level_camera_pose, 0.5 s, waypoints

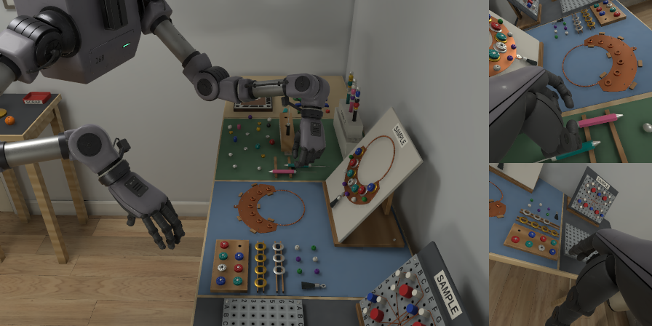R -199 628 701, 0 100 0, 93 0 -38, 96, tips 15 -12 123, 26 105 124, 5 106 125, -16 106 122, -40 102 103. L 145 726 1098, -30 95 10, -18 -16 97, 9, tips 15 -29 108, 22 -63 109, 5 -43 74, -11 -40 66, -27 -38 59. Base. Camera 777, -1 55 83, 100 1 0
R450657425500600500593500462096t500500500i500500500m500500500r500500500l500500500 L536682524470595510482484597009t500500500i500500500m500500500r500500500l500500500 B500500500

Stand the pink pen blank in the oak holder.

L538682524468594511481483597009t500501500l500500499
